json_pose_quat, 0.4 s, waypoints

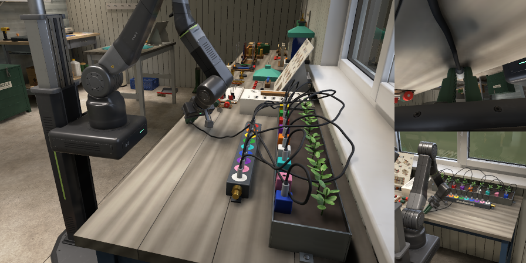R 373 84 866, -48 52 -70, -73 -68 0, 11. Base. Camera 678 -957 1278, -24 89 -39, 97 25 -1
{"arm": {"position": [0.373, 0.084, 0.866], "rotation": [0.154, -0.846, 0.368, 0.354], "gripper": 0.011}, "base": [0.000, 0.000, 0.000]}

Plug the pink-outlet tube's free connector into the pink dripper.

{"arm": {"position": [0.417, 0.034, 0.984], "rotation": [0.138, -0.860, 0.388, 0.303], "gripper": 0.000}}
